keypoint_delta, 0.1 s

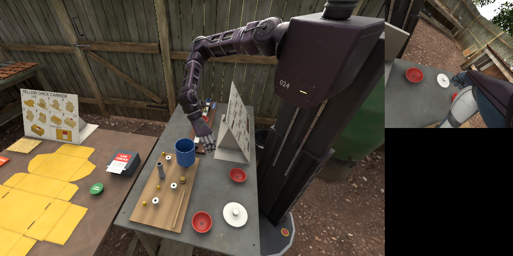R 41 546 542, 1 100 -5, 59 -5 -81, 81, tips 13 -15 101, 18 94 101, 3 94 103, -11 94 100, -23 92 83. Base. Camera 758, -2 65 76, 100 3 0

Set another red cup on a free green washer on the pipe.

R496495435503501502495500497t500500500m500501500r500500500l500501500 B500500500
